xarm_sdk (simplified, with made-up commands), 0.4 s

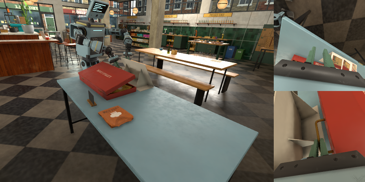R 648 -325 173, 66 -9 -75, -38 -90 -23, 8. L 540 44 152, 7 -34 -94, 100 1 7, 26. Base. Camera 1524 -1624 588, -40 82 -41, 89 45 4
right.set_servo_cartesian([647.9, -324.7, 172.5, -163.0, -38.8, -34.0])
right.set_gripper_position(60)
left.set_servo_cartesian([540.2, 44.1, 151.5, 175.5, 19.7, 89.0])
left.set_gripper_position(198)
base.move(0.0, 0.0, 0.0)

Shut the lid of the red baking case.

right.set_servo_cartesian([648.5, -322.2, 163.1, -163.6, -39.1, -33.6])
right.set_gripper_position(38)
left.set_servo_cartesian([540.2, 44.0, 151.6, 175.5, 19.7, 89.0])
base.move(0.0, 0.1, 0.0)
